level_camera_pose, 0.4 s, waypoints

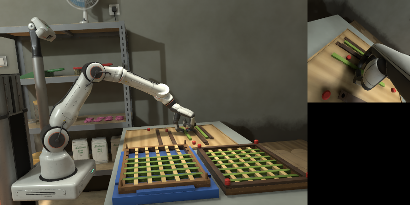R 170 399 1439, 1 100 0, 100 -1 5, 0, tips 25 51 155, 26 80 157, 9 62 96, -14 57 86, -30 57 78. Base. Camera 1171, -1 14 99, 100 6 0
R543600610501600500600499505000t500500500i500500500m500500500r500500500l500500500 B500500500

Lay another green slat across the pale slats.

R543597610501600499600499504000t501508497i501494497m500501495r500501495l500501496 B500499500
